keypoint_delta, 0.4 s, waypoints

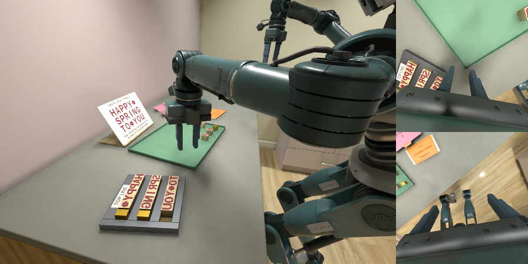R 335 61 919, 0 100 0, 64 0 77, 110. L -21 256 454, -1 100 0, 95 1 32, 33. Base. Camera 338, 1 43 90, 100 -3 0

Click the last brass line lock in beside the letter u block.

R500500500 L553500628495500513506501490 B500500500
